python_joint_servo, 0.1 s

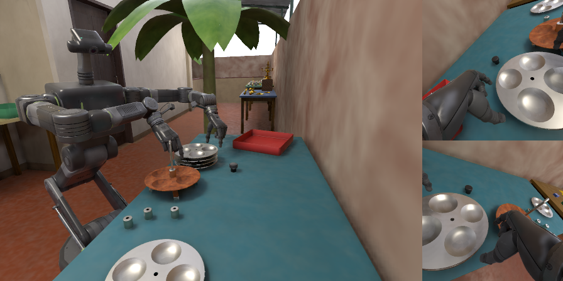R joints 95 3 -88 100 -133 94 -69, 487 114 78, 4 20 -98, 97 -22 0, 54, tips 15 0 125, 15 94 126, 6 44 74, -10 40 66, -21 39 59. L joints 92 74 -84 102 87 -50 20, 537 327 74, -5 -21 -98, -97 23 0, 55, tips 15 1 125, 15 -94 126, 6 -44 74, -10 -40 66, -21 -39 59. Torso joints 175. Base. Camera 1149 -514 407, -57 76 -30, 81 59 -3
right.servo_j([1.653, 0.056, -1.537, 1.746, -2.329, 1.648, -1.199])
right.gripper.move(0.054)
right.move_thumb(0.015, 0.000, 0.125)
right.move_index(0.015, 0.094, 0.126)
right.move_middle(0.006, 0.044, 0.074)
right.move_ring(-0.010, 0.040, 0.066)
right.move_little(-0.021, 0.039, 0.059)
left.servo_j([1.600, 1.283, -1.464, 1.789, 1.523, -0.870, 0.342])
left.gripper.move(0.055)
left.move_thumb(0.015, 0.001, 0.125)
left.move_index(0.015, -0.094, 0.126)
left.move_middle(0.006, -0.044, 0.074)
left.move_ring(-0.010, -0.040, 0.066)
left.move_little(-0.021, -0.039, 0.059)
torso.move(0.175)
base.move(0.000, 0.000, 0.000)

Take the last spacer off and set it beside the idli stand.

right.servo_j([1.658, 0.135, -1.505, 1.830, -2.313, 1.649, -1.219])
right.gripper.move(0.053)
right.move_thumb(0.015, 0.001, 0.125)
right.move_index(0.015, 0.092, 0.126)
left.servo_j([1.634, 1.257, -1.448, 1.801, 1.492, -0.925, 0.411])
left.gripper.move(0.056)
left.move_thumb(0.015, 0.002, 0.125)
left.move_index(0.015, -0.095, 0.126)
